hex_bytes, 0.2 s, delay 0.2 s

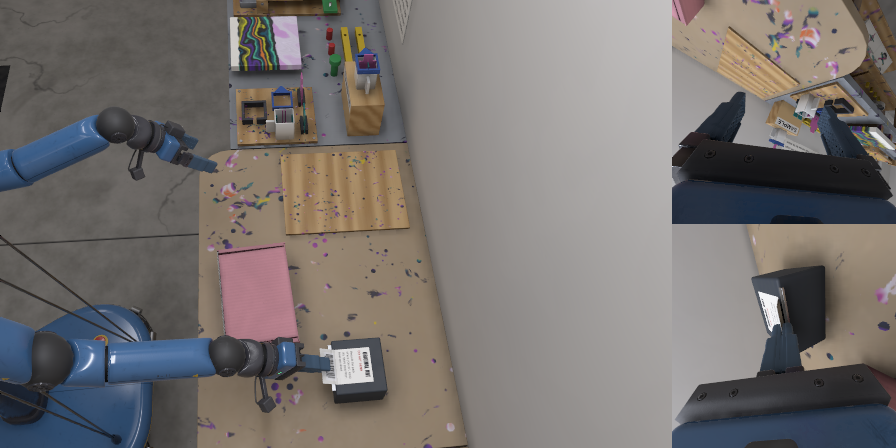R 62 1281 407, 87 49 10, -49 87 -5, 0. L -235 1186 874, 67 71 23, -53 24 81, 94. Base. Camera 1372, 6 86 51, 100 -7 0

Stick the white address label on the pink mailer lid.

8007E87F4800800800FFF800800800800800800007800800800
